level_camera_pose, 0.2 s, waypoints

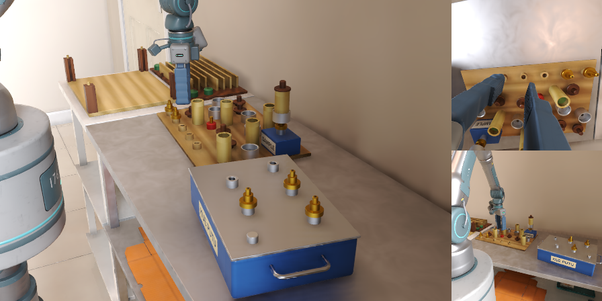R -115 440 1278, 1 100 0, 1 0 100, 41. Base. Camera 572, 0 43 90, 100 1 0
R471610569501600500501500600041 B500500500

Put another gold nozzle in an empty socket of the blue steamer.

R467612586501600501504499600041
